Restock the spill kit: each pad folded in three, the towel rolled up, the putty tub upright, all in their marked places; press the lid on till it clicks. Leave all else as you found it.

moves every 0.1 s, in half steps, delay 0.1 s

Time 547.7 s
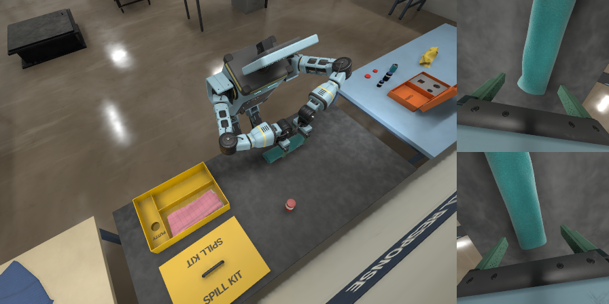C558 R563772420500600499552499414108e489719397 L598772443501600500448501585108e647687494

R496526502 L497524503
R493562503 L492558506
R493580503 L492576506e496536480
R494576502500500500490e497526503 L494574502500500500490e493536479
R497560503e498526505 L497562503e495534485
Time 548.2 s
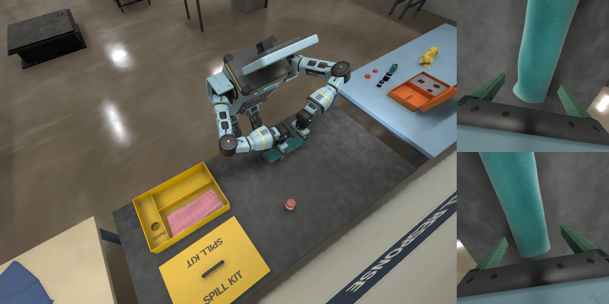C558 R561785420500600499552499414107e488726397 L597784444501600500448500585107e646695490

R501542502499500498474e498526505 L499548503500500500476e498528490
R500526500 L498528501e500516496
R499508498500500500469 L500508500500500500469e499504498
L501498497
R501504497498500501490 L501498497500500500490
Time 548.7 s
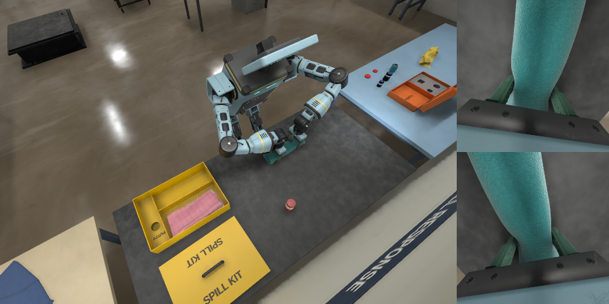C558 R561792421500600500552500414054e488729398 L597793444501600500448500585054e645699488

R501502497497500499490 L502498499500500500490
R501500497499500498490 L500496500500500500490
R499500498499500498490 L500496500500500500490
R499502498498500501490 L500500500500500500490
R499502498498500501495 L502500499500500500496
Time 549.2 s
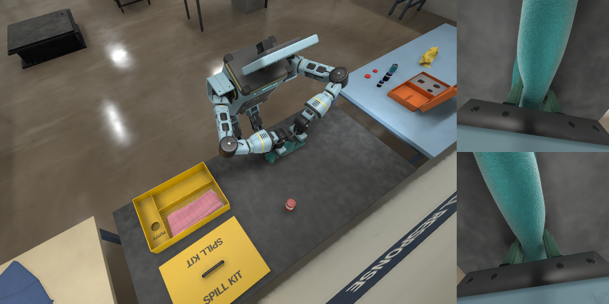C558 R561792421501600500552499414034e488729398 L597792444501600500448500585032e646698488

R501502497500500500490 L502500499500500500490
R501502497500500500490 L502500499500500500490
R499500498500500500490 L500500500500500500492
hold
hold
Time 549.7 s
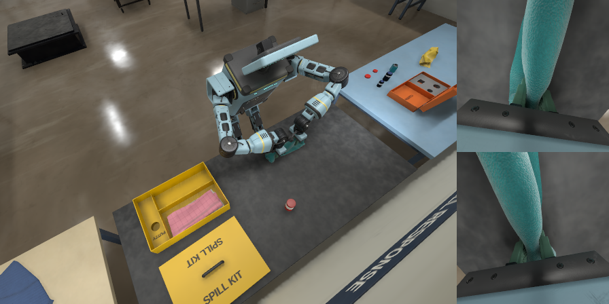C558 R561792421500600500552500414022e488729398 L597792444500600500448500585021e646698488

hold
hold
R499474498 L502474499
R499446498 L502446499
R499422498e498482496 L499422498e503452518
R494412496e494452492 L497412497e499448518
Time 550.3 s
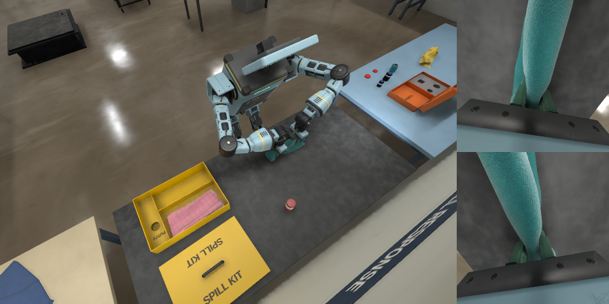C558 R561782420501600499552499414022e487725397 L597782444500600500448500585021e646692491

R484408489 L487408490e492450512
R476408484 L476412484e483456501
R463416479 L464416476e472456490
R456424473 L458424473
R464444478 L465446480
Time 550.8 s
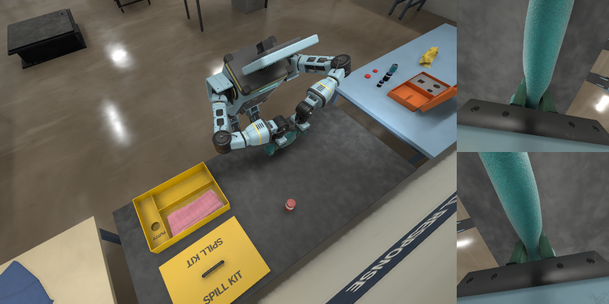C558 R554758416501600499552499414022e479711395 L589758439500600500448500585021e641680491

R477466486 L479466487
R491484493 L492484492
hold
hold
hold
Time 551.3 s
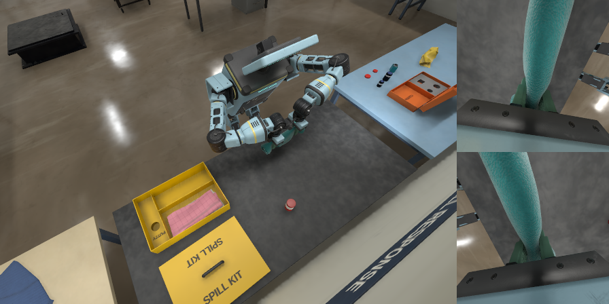C558 R551753414500600499552499414022e476709395 L586753437500600500448500585021e639678489

hold
hold
B500498500
B500496500
B500494500
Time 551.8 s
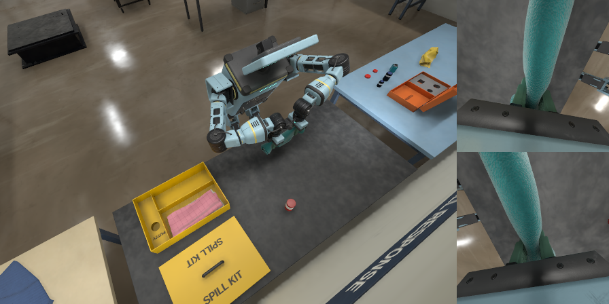C558 R550753414500600499552499414022e476709395 L586753437500600500448500585021e638678489

B500491500
B500489500
B500487500
B500485500
B500483499
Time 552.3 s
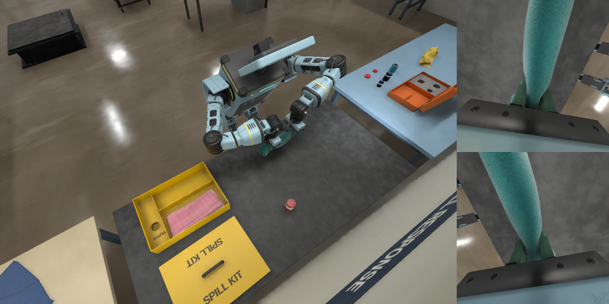C558 R545754410500600499552499414022e470709392 L580753433500600500448500585021e633678486

B500481499
B500479500
B500477500
B500475500
B500473499
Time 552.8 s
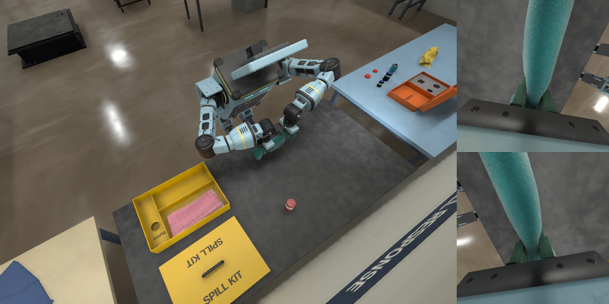C558 R534754404500600499551499414022e460709386 L570753427500600500448500585021e622678479

B500471499
B500470500
B500469500
B500468499
B500466499
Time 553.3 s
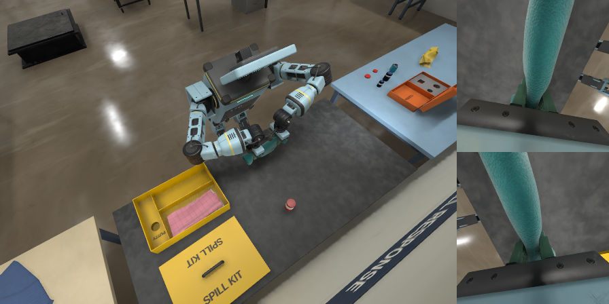C558 R520754395500600499551499414022e445709377 L556753418500600500448500585021e608678470

B500465500
B500464500
B499463499
B499462499
B500461499
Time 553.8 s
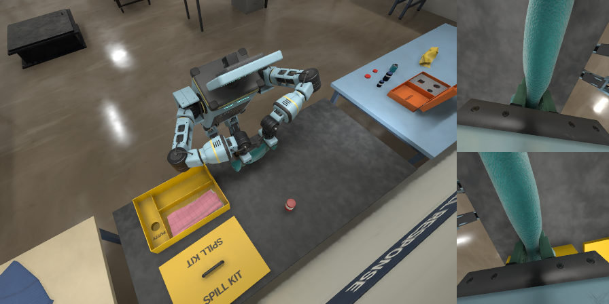C558 R502754385500600499551499414022e428709367 L538753408500600500448500586021e591678460

B500460500
B500460500
B500460499
B500460499
B500460499
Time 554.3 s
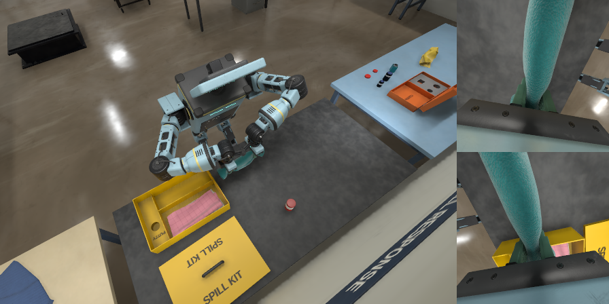C558 R483753374500600499551499414022e409709356 L519753397500600500448500586021e572678448

B500460499
B500460499
B500460500
B500461500
B500462499
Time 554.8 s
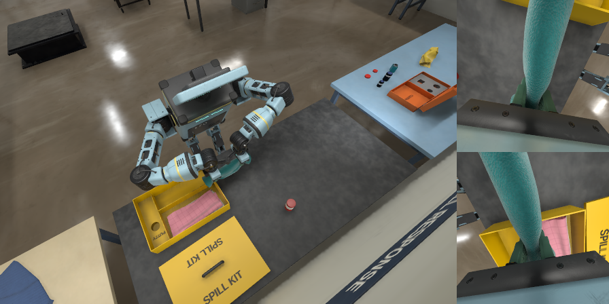C558 R464754362500600499551499414022e390709345 L500753385500600500449500586021e553678437

B500462499
B500463500
B500464500
B500465499
B500466499
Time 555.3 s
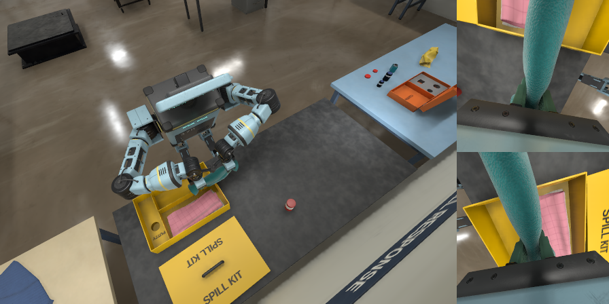C558 R447754352500600499550499414022e372709335 L483753375500600500449500586021e536678426

B499467499
B499469500
B500471500
B500472500
B500473499
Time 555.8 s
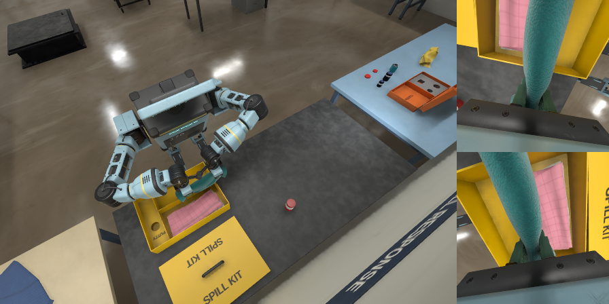C558 R432754344500600499550499414022e357709326 L468753366500600500449500586021e521678418

B500475499
B500477500
B500479500
B500481500
B500483499
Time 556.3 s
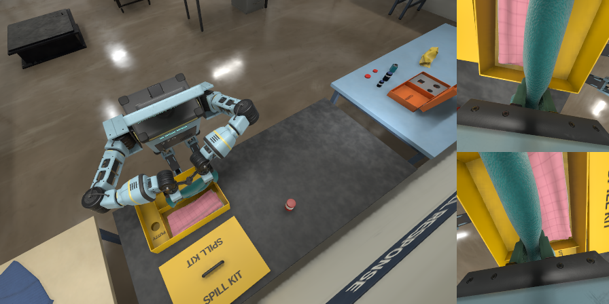C558 R421754337500600499550499414022e347709320 L457753360500600500449500586021e510678411

B500485500
B500487500
B500490500
B500492500
B500494500
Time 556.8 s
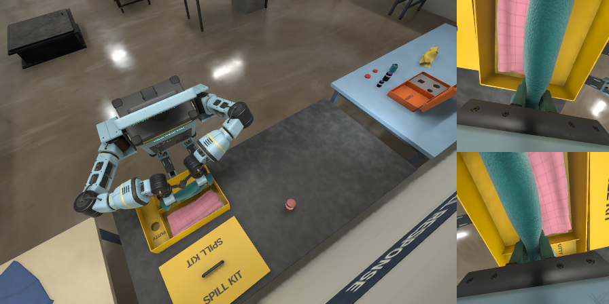C558 R415754334500600499550499414022e341709317 L452753356500600500449500586021e505678408

B500496500
hold
hold
hold
hold
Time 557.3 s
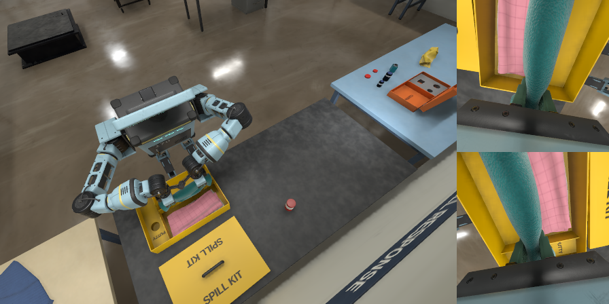C558 R415754334500600499550499414022e340709316 L451753356500600500449500586021e504678407

hold
R483500521 L484502522
R465500546500498500500 L465504546500498500500
R450502565500496500500 L450506565e490482502
R444510572 L444514572500498500500e486482497
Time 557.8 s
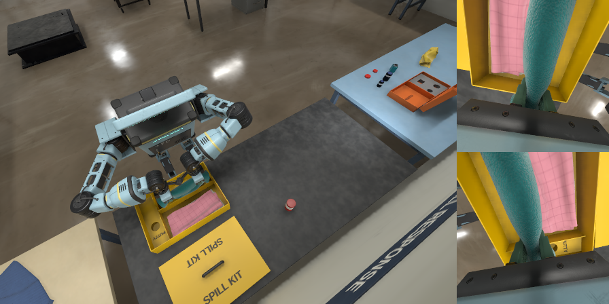C558 R408754342501600499551499414022e336709316 L444754364500600500448500586021e503676408

R454540559503498501500 L456542558e485502485
R468572538 L472572536e486524473
R484592518 L486594519e488540468
R493594509 L495596509e491548469
R496582506 L498582505e491542474
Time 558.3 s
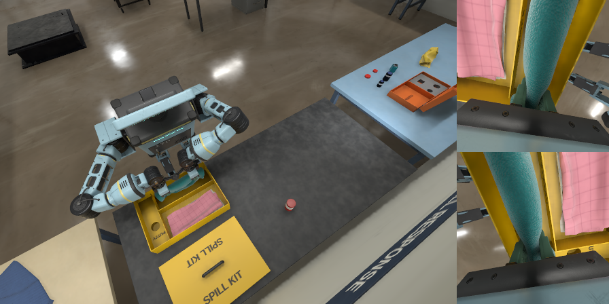C558 R401772352500600500552500415022e332720317 L437773374500600500448500585021e499683401

R496566506 L498566505
R496554506 L498554505
R494548507 L496548506
R495534504 L498534505
R497522503 L500520504
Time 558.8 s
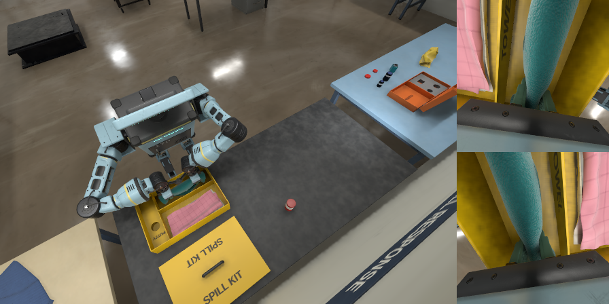C558 R400787353500600500552500415022e331728319 L436788375500600500448500585021e497692396

L501510502
R500502500
hold
L500500500
R500500500500500500513 L500500500500500500514
R500498500
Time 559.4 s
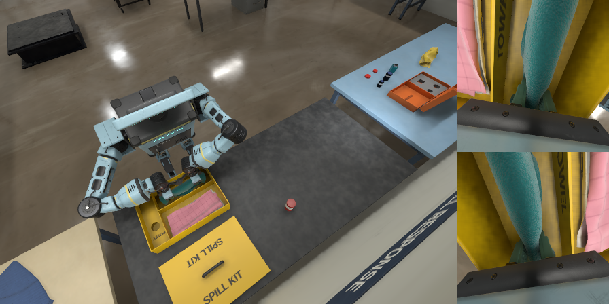C558 R400788354501600500552500415027e331729319 L436789376500600500448500585021e497692396

R500498500501500502528 L500498500500500500537
R499496498 L500496500
R500488500 L500488500
R500456500 L500456500
R500422500e505452491 L500422500e510448522
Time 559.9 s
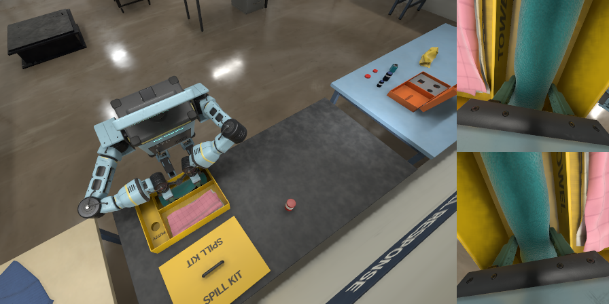C558 R400786353500600500552501415063e331726318 L436787376500600500448500585063e498690397

R500404500 L500404500e509436531
R501400502 L500402500e510442533
R500400500 L500402500e511448535
R502404499500498500500 L500406500e508454534
R500428500 L500428500e504468524
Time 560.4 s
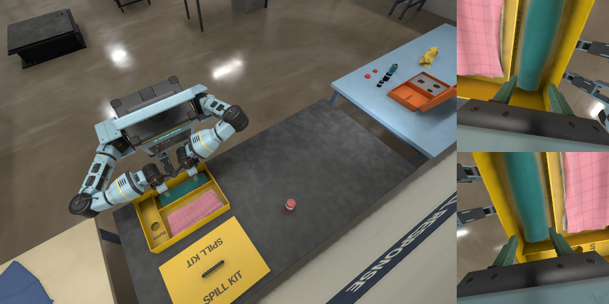C558 R400760353500600500552500415063e332711317 L436761376500600500448500585063e500675406

R500456500500500500500 L500456500e502480514
R502480499 L500480500
hold
hold
hold
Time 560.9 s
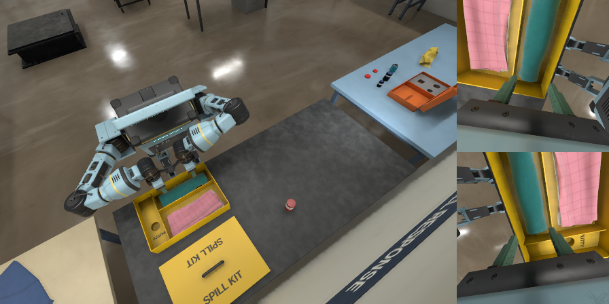C558 R400751353500600500552500415063e333707317 L436752376500600500448500585063e500672408

L527500493496490502500
L558500484494480502500
L584500477491474504500
L596502474489470505500
L599500472488468503500e551510563
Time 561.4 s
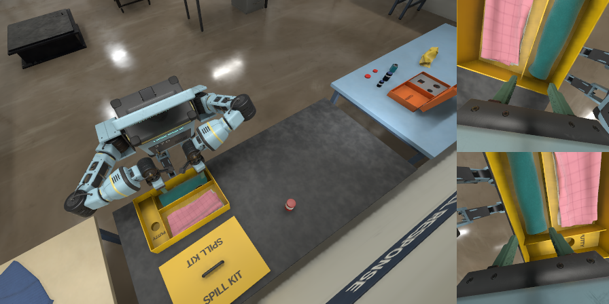C558 R400751353500600500552500415063e333707317 L452752371498600494433503574063e512675419

L601500472488466503500e544510562
L601498472488466503500e541514561
L601500472488468503500e537518556
L603500471488468503500e533522551
L604500473491468504500e529522546
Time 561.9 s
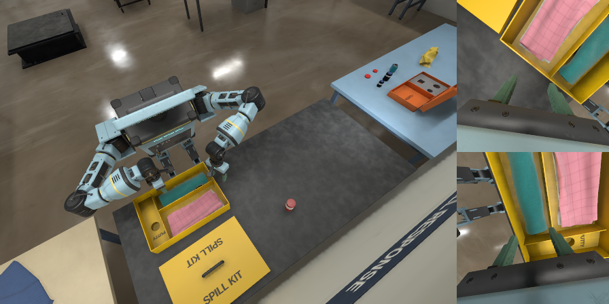C558 R400751354500600500552500415063e333707317 L480752363498598482413507549063e523679435

L604500473489466505500e522520541
L601500472488466503500
L601498472488468503500
L603498471488468503500
L604500473488468503500
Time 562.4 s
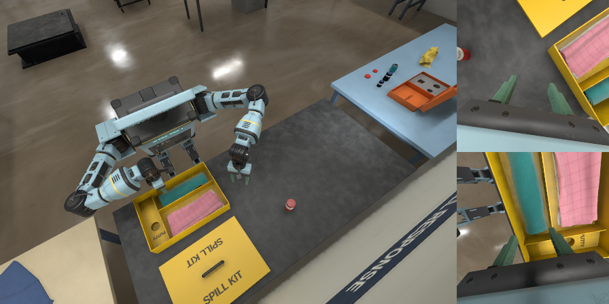C558 R400751354500600500552500415063e333707317 L509752356501596472402507519063e528685444

L604500473488466503500e507512510
L601502472488466503500e503508503
L601504472488468503505
L601512472491474504500
L601520472493478503506
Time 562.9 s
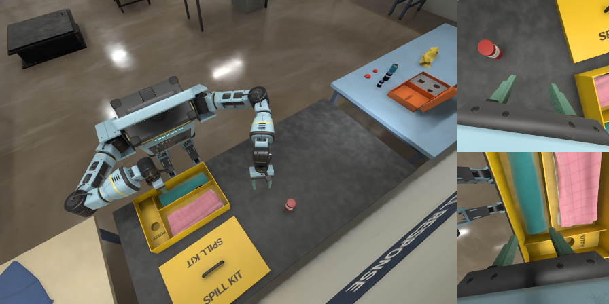C558 R400751354500600500552500415063e333707317 L537754349507593464401503489068e530690444

L597526471494480501500
L595532472494482501506e495526463
L597534471492484501500
L593532473494486501500
L567526480496490500500
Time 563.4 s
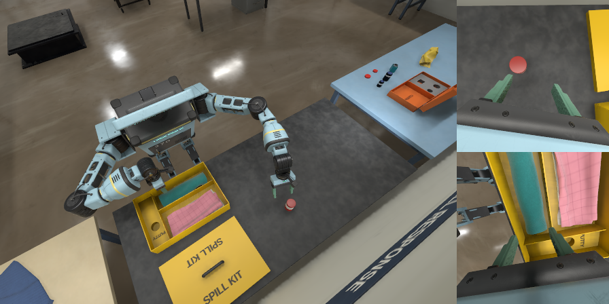C558 R400751354500600500552500415063e333707317 L564762342511591461404500473080e528699433

L541516484496492500500
R498500501 L518506492
L506502498499500498503
hold
L497500499500500500500
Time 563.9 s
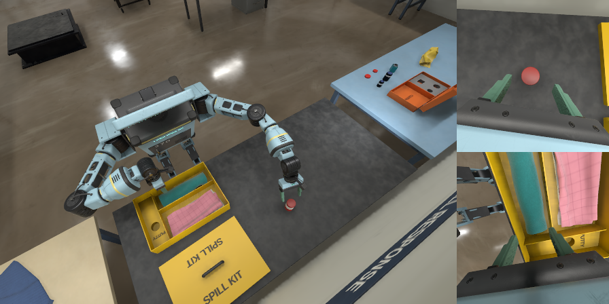C558 R400751354500600500552500415063e332707317 L570764340513590459405500469083e527703429

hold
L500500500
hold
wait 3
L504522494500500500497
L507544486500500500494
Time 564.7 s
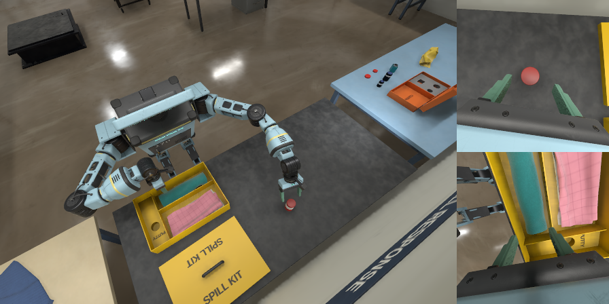C558 R400751354500600500552500415063e332707317 L570764340513590459405500469083e527704428

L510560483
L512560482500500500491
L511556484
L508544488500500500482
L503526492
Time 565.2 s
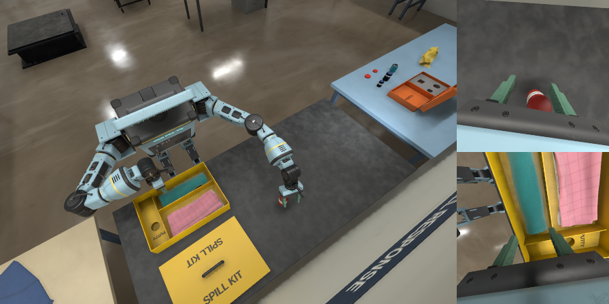C558 R400751354500600500552500415063e333707317 L572780336513591460405500469061e522716419

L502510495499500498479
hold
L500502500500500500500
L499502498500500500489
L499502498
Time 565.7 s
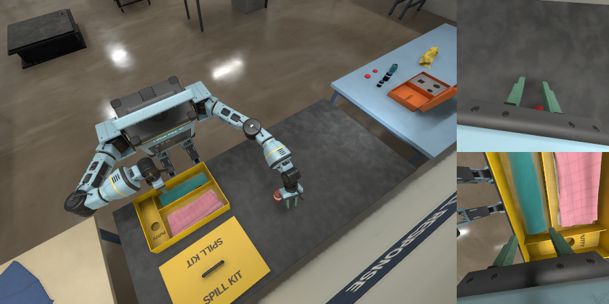C558 R400751354500600500552500415063e333707317 L573782335513591460405500469026e521717417

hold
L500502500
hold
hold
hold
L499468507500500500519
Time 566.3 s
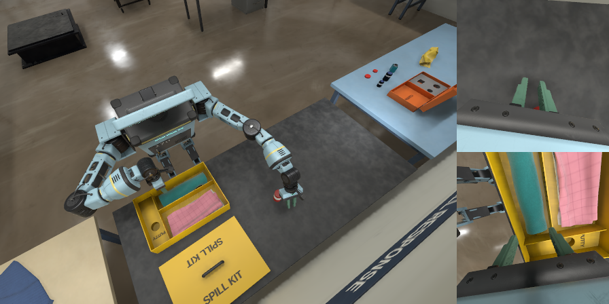C558 R400751354500600500552500415063e332707317 L573782334513591460405500469022e521717417

L493436514500500500540e525442537
L482424529500500500540e534428559
L468432542501500502537
L458450555
L448472566500500500500
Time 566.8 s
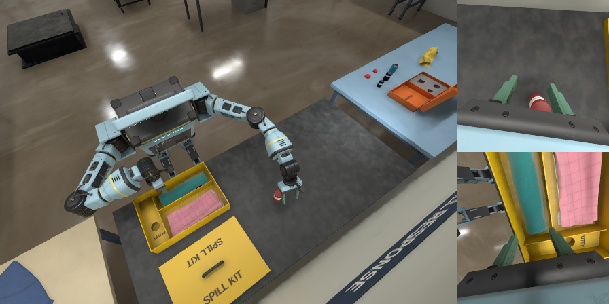C558 R400751354500600500552500415063e332707317 L567767341513590459405500469076e529701435

L446490567502500499505
L453496553e510476563
L469498535501500502500
L485500515
hold
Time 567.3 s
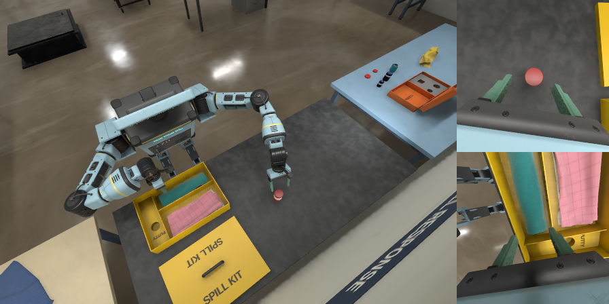C558 R400751354500600500552500415063e332707317 L556764355513590460405500469082e532696450

L500500500
hold
L501508497500500500497
L504528489
L507548480500500500497
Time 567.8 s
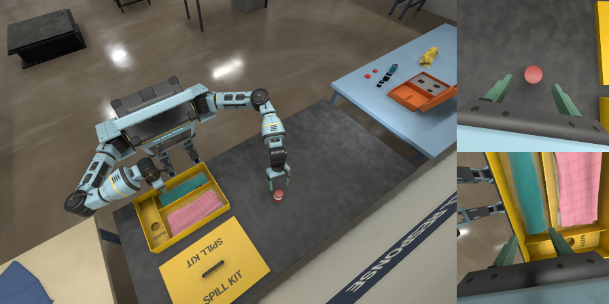C558 R400751354500600500552500415063e333707317 L556766355513591460405500469079e532697448

L507560475
L507560475500500500492
L504552479
L504538483500500500483e493516475
L502520490
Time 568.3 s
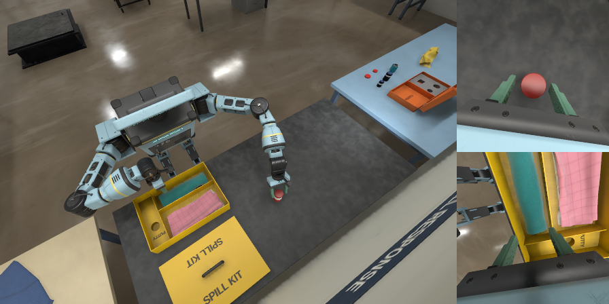C558 R400751354500600500552500415063e333707317 L557780349513591460405500469061e531705440

L500506496499500498479
L500504500
hold
L500504500500500500490
L500506500500500500490
L500506500500500500490
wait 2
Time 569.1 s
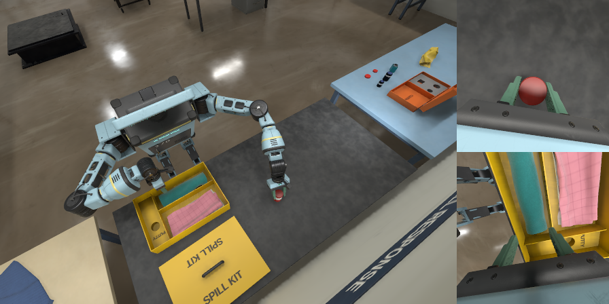C558 R400751354500600500552500415063e332707317 L558782348513591460405500469046e531705439

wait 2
R489492470500500500508 L500482500500504500500
R476486439500500500518 L500454500500506500500
R466480417 L499424498498508501500
R461478404500500500511 L497414499500510500500e499462513
R459476400 L498412501500510500500
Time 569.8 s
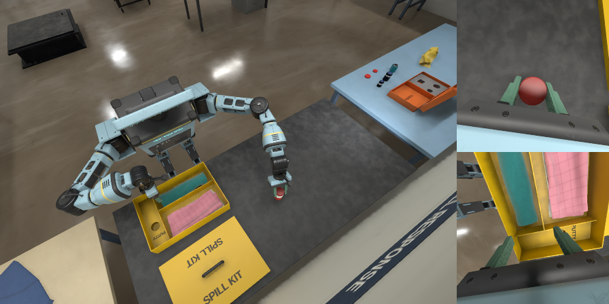C558 R393747337500600500552500415093e319707320 L558768348511590459403500475046e531700442

R460478402500500500506 L493416499500512500500
R466480412 L467426495500518500500
R472484431 L435444491500524500500
R483492461 L407468486500526500500e496476500
R494498487 L391488484500528500500e495482493
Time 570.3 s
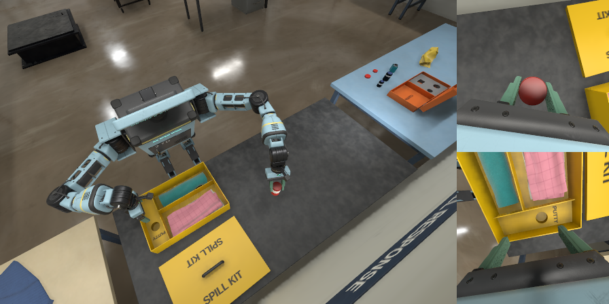C558 R385742317500600501552501415099e310707323 L545751346503590457400500493046e531693444

L386500484502530499500e494490487
L385502486501530502500e493488483
L387500486501528502500
L386498484500528500500
L386500484500528500500
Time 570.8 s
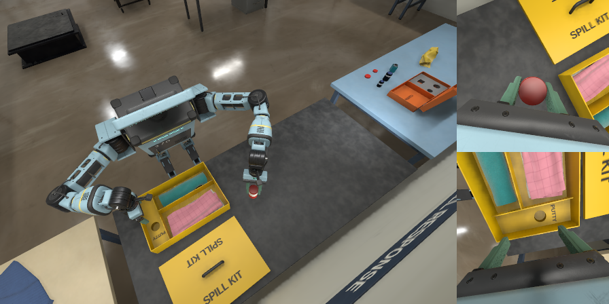C558 R385743316500600500552500415099e310707323 L513751341492591459402500520046e528690439

L387500486500528500500e483490461
L387500486501528502500e479486457
L389500485501528502500e478492455
L386500484500530500500e475492452
R500500500 L387500486500530500500e470496445
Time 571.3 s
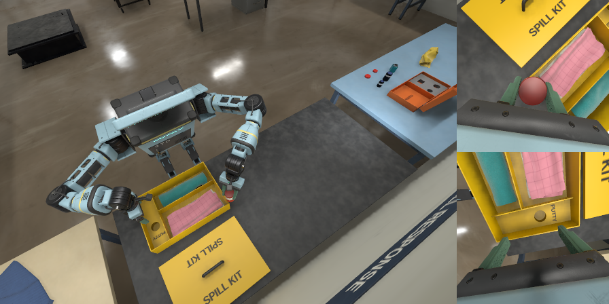C558 R385743317500600500552500415099e310707323 L482751337481591463411500546046e522687426

L387498486500528500500e465494443
L388500487500528500500e462498442
L387498486498528501500e458498442
L387500486501528502500e453500442
Re498494501 L387500486501528502500e448504440
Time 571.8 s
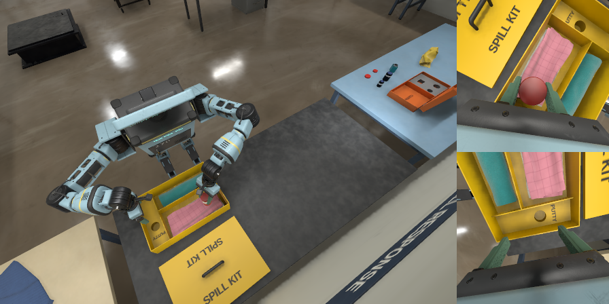C558 R385743317500600500552500415099e310707323 L451751333471591469426500568046e511686411

L389498485500528500500e445504443
L388498487498528501500e438506442
L392500488500528500500e438512446
L417500490500522500500e450512460
L445498493498514501500e465508474
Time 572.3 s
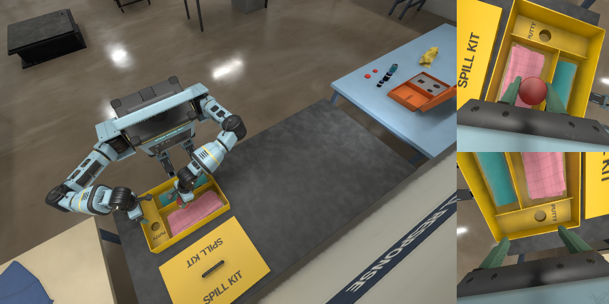C558 R385743316500600500552500415099e310706323 L423751329465591477446500584046e495689396

L472500497e481504486
L493498499500502500500
hold
hold
hold
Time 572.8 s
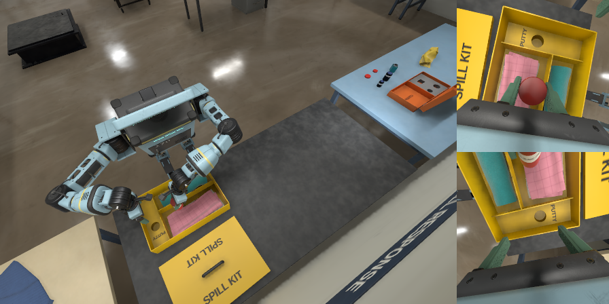C558 R385742316500600500552500415099e310706323 L419751329464591478448500586046e493689394

B500497500
B500491500
B500485501
B500479501
B500474501
B500470501
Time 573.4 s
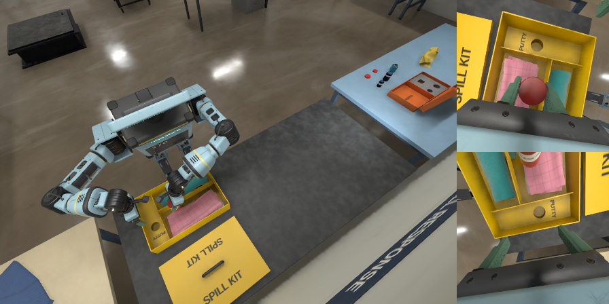C558 R379742313500600500553500415099e303706318 L414751325464591478448500585046e485689390

B500467501
B501466501
B501465501
L500500500 B500466501
B500467502
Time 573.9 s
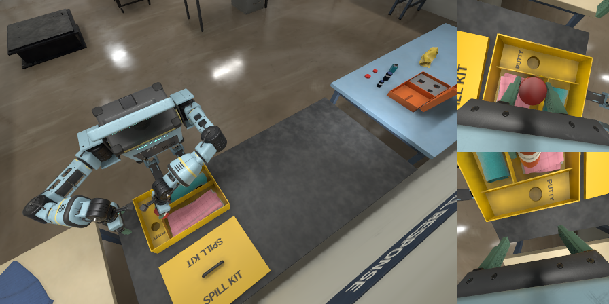C558 R364742303500600500553500415099e287706308 L398751316464591478448500585046e469689381

B500470501
B500475501
B500480501
B500485501
B500490500
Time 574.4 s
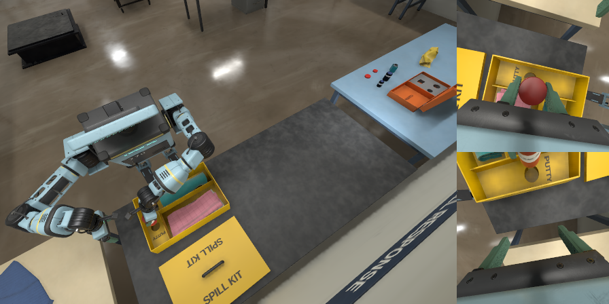C558 R352743296500600500553500415099e277706301 L386751308464591478447500585046e458689375

hold
hold
hold
hold
hold
